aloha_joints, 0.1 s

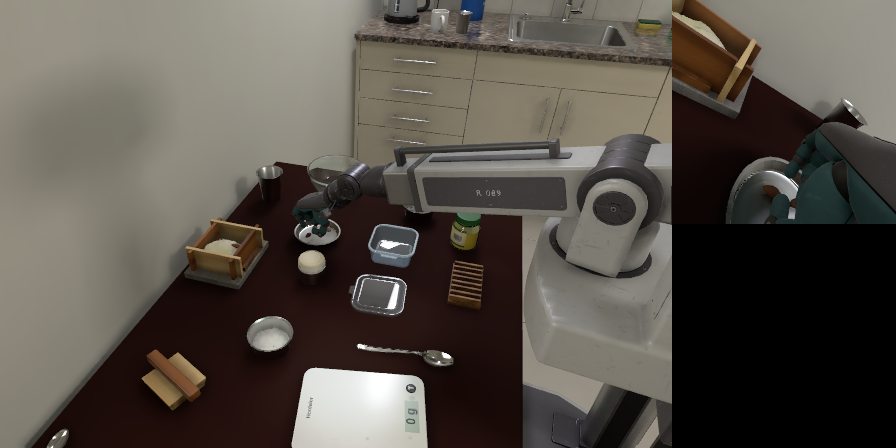R joints 11 71 47 -3 -29 5, 669 -113 19, 9 -2 -100, 97 -24 10, 5, tips 17 30 104, 18 65 105, 6 36 87, -8 32 78, -18 32 71. Torso joints 625. Base. Camera 203 786 768, 32 -74 -58, -92 -40 0
[0.197, 1.246, 0.047, -0.054, -0.505, 0.085, 0.06, 0.017, 0.030, 0.104, 0.018, 0.065, 0.105, 0.006, 0.036, 0.087, -0.008, 0.032, 0.078, -0.018, 0.032, 0.071, 0.625, 0.000, 0.000, 0.000]

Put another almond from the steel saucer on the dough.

[0.197, 1.217, 0.052, -0.056, -0.476, 0.088, 0.06, 0.017, 0.030, 0.104, 0.018, 0.066, 0.105, 0.006, 0.036, 0.087, -0.009, 0.032, 0.077, -0.018, 0.033, 0.070, 0.625, 0.000, 0.000, 0.000]
